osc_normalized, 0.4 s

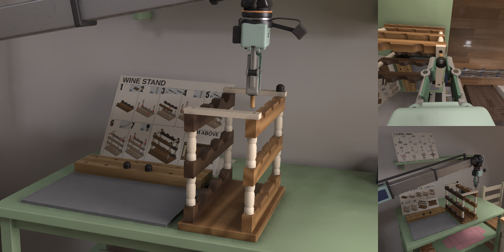R 1065 18 1150, -1 0 -100, 9 -100 0, 20. Camera 1332 -1122 1336, -33 92 -23, 94 34 1

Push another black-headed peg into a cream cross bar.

[0.011, 0.005, -0.033, 0.000, 0.000, 0.000, 1.00]
